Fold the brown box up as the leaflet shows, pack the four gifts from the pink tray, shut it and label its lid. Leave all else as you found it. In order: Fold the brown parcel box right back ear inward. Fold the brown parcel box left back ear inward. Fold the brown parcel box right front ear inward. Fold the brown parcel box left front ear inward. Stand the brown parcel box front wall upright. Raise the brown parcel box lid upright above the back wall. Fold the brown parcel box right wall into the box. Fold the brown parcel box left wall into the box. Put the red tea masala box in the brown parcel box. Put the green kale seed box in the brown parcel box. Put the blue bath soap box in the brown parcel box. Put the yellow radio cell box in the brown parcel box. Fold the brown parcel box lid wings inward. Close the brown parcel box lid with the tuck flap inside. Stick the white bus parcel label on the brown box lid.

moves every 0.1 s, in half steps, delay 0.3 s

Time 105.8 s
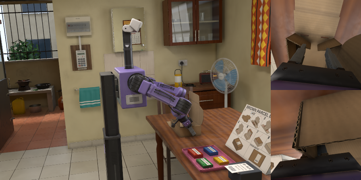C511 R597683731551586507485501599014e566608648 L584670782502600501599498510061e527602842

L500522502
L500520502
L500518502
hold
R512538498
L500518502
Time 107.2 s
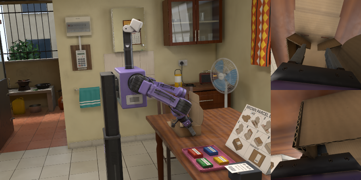C511 R597683731551586507485501599014e566609648 L584669782502600500599498510061e527602843

R506494498490502496500
hold
hold
hold
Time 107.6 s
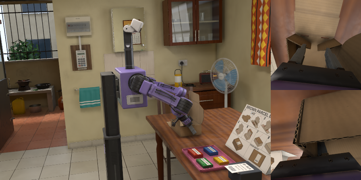C511 R598680731553585503484506598015e567608649 L584669783501600501599499511060e527601843

R504510500500504510509
R500518500502504520500
R498520500503506532500e502498502
R496514500501504538509e504496504
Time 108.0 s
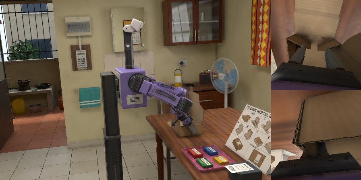C511 R598680731553585502484508598015e567608650 L584669783501600501599499511061e527601843

R494508500497504542500e506494510
R494506502497502542500e508492514
R494504502497502540500
R496504502497502534500
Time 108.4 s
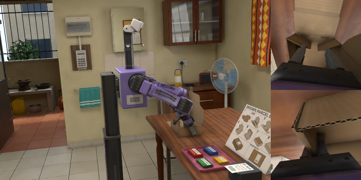C511 R597683730537593502485504599016e567607649 L584669782501600501599499511061e527601843

R498502502496502522500
hold
hold
hold
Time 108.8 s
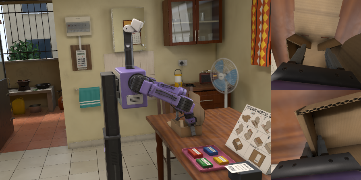C511 R596683730516599500485502599015e568606651 L584669782501600500599499511061e527601843

R502502502500500500510
R502502502500500500509
hold
hold
hold
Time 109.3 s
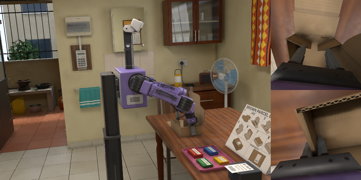C511 R596683730514599500485502599024e569606652 L584669782501600500599499511061e527601843

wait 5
R500500500
R500500498
hold
hold
hold
R502502500498500502497
R502502500498500502496
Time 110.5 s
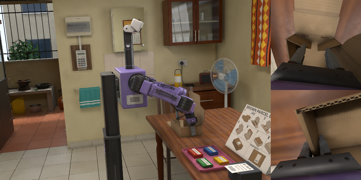C511 R595683730514599500485502599024e569606652 L584669782501600500599499511060e527601843

hold
R502502502500500500497
hold
R502502500500502500497
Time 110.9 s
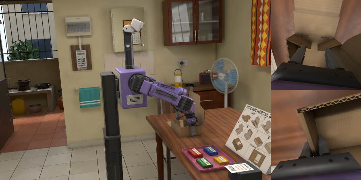C511 R595683730513599499485503599021e569605652 L584669782501600500599499511060e527601843

hold
R502502500500500500497
hold
hold
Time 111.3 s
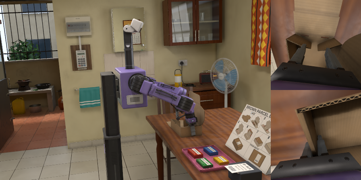C511 R595683730513599500486502599015e569605652 L584669782501600500599499510060e527601843

hold
R502502500498502500500
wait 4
R504500500498502482496e496506498
R506500500497502464509
R508498502497500454500
R508496502499500452509
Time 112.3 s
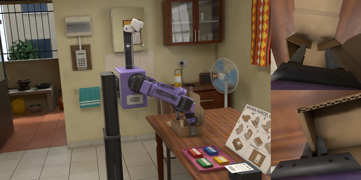C511 R595683730513599500485502599014e569605652 L584669782501600500599499510060e527601843

R508496504501500456509
R508496504501500458500e492516496
R508496502501498462500
R508498500501498468509
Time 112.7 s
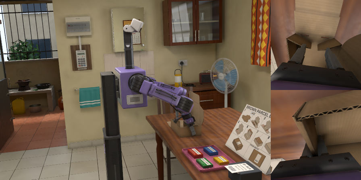C511 R597683730534594500486506599016e568606651 L584669782501600500600499510061e527601843

R506510500500498478500
R502522498498500488500
R500534498
R498540498498500496509
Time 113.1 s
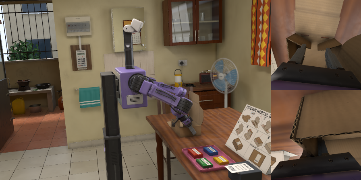C511 R598681730555584502486507599016e567608650 L584669782501600500600499510061e527601843

R500540498
R500534498500500494509
hold
hold
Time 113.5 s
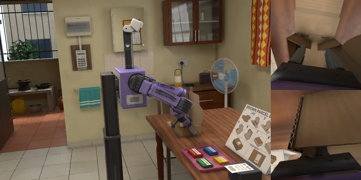C511 R598682730557582501486508599017e567608651 L584669782501600500599498510061e527601843

hold
hold
hold
hold
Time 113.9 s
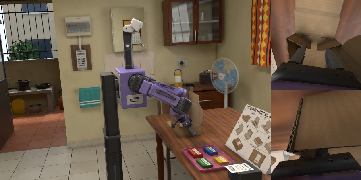C511 R598682730556583502486507599017e567608651 L584669782501600501599498510061e527601843

hold
hold
hold
hold
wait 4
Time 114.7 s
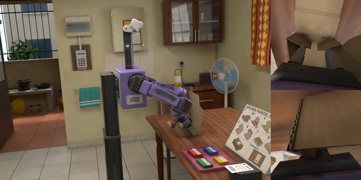C511 R598682730555583502486507599017e567608651 L584669782501600500599498510061e527601843

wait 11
R502522496498500488508 L500506502
R502516496 L496492504
R502514498 L484474520
L473460540500494502460
R502516498 L465468565502468502460e449474547
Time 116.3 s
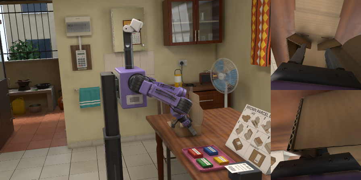C511 R598682730555583502486507599017e567608651 L584669782501600500599499510061e527601843

L463490581502438502460e441482545
L468510591504414502472e437484543
L472514595504406502500e439480539
L476518594506404502500e445480533
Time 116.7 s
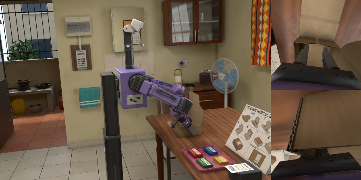C511 R598682730557582501486508599017e567608651 L580664788500600501599500515028e522597848

L484520594506404502500e450484527
L494526594506404502500e462488519
L504530594506404500500e468492515
L510534592506404500500e480496508
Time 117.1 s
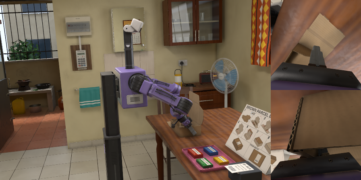C511 R598682730557582501486508599016e567608651 L574665804499600502577499563000e512594855

L514540588506408500500e488502504
L515556580504428502500
L513572566502450500500
L509570542502476500500
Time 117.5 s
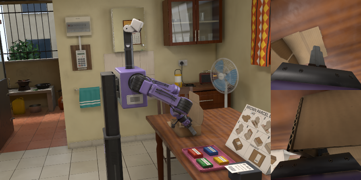C511 R598682730557582501486508599016e567608651 L574670820497600505529497596000e506593858

L506556520
L504540502
L502532498
L502520498
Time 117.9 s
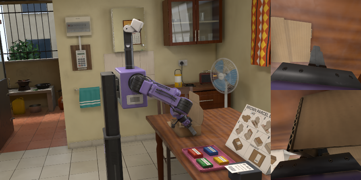C511 R598682730557582501486508599016e567608651 L576681833494600505494495600000e506595857

hold
hold
L498506488500498500500
L496506476500496500500
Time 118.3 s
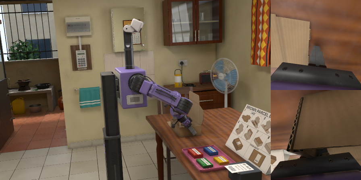C511 R598682730557582501486508599016e567608651 L576686833494600505493494600000e507597856

L496506472
L498506474
L500504482
L502502488e502510496
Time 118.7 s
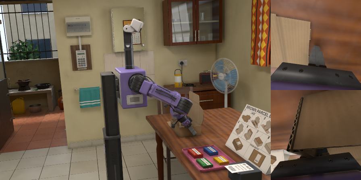C511 R598682730557582501486508599016e567608651 L576686832495600506492494599000e507596856

L502496492
L502488492496502502500
L502476490486502500500
L504470488474502498500
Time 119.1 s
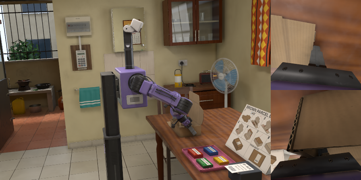C511 R598682730557582501486508599016e567608651 L575686830495600506491494599000e508597856

L504468484462500497500
L504468480454500497500
L506470476450502497500
L506472472450502497500
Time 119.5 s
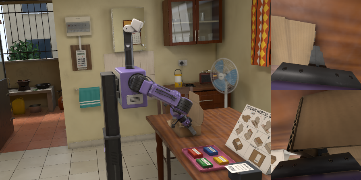C511 R598682730557582501486508599016e567608650 L575683829495600500491499600000e506596857

L507476470450502495500
L507478468450500495500
L507484466448500495500e492516498
L507490470450500495500e494524494
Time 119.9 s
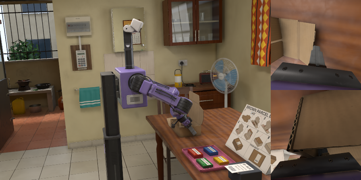C511 R598682730557582501486508599016e567608650 L575678827497596473491526596000e502594859

L510498472450496493500
L512508474452490491500
L512520474454484489500
L512530478460484489500
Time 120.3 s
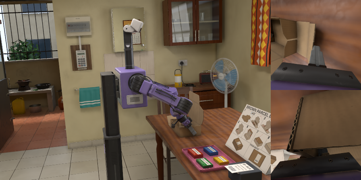C511 R598682730557582501486508599016e567608650 L576675822500585447492553584000e500595859

L510534480472488492500
L508532478
L508510474
L506486476500500500522
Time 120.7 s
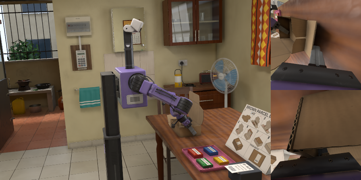C511 R598682730557582501486508599016e567608651 L578677818509567426491575566000e499601857

L506466478
L506464472500500500540
L507468462500500500524
L509474456500500500528
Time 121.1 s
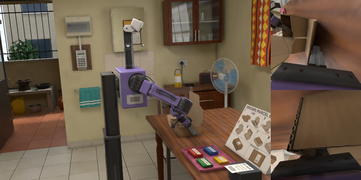C511 R598682730557582501486508599016e567608651 L579679815512561422491579561000e500603856

L509474450e498498502
L511472448
L509474448
L509478454
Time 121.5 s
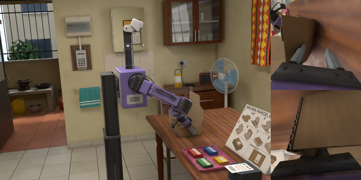C511 R598682730557582501486508599016e567608651 L579673809512562422491579561068e499600857

L507486468
L506494484500500500503
hold
hold
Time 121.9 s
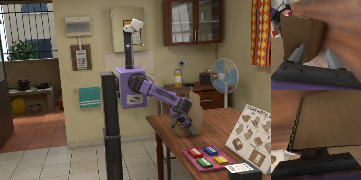C511 R598682730557582501486508599016e567608651 L581669800512562422491579561067e499600858

hold
hold
hold
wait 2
L500502498
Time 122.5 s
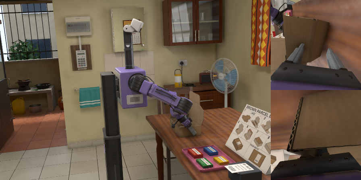C511 R598682730557582501486508599016e567608651 L581668798513561422491579561070e500600857

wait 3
L504502474
L507502450502498502500
L511502430508498502500
L513504432516498504500e526506490
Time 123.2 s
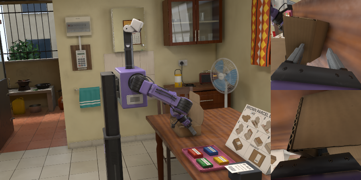C511 R598682730557582501486508599016e567608651 L581668798513561422491579561070e500600858

L513504448526498502500
L511508466534496501495
L512510486542492497500
L510512496548490495491
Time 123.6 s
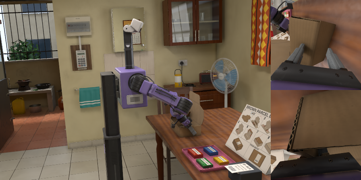C511 R598682730557582502486508599016e567608650 L582668789513565425489576564070e502600857

L512514500552488491500
L512514502554488489496e528490494
L514514504552488487500e528500490
L516512506552490483496
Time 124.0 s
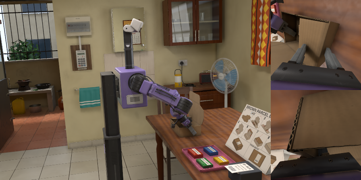C511 R598682730557582501486508599016e567608651 L583669785516580442487560579060e506598856

L516516508552490477500
L518522512553490469491
L520528512549490465500
L520532510545494465494
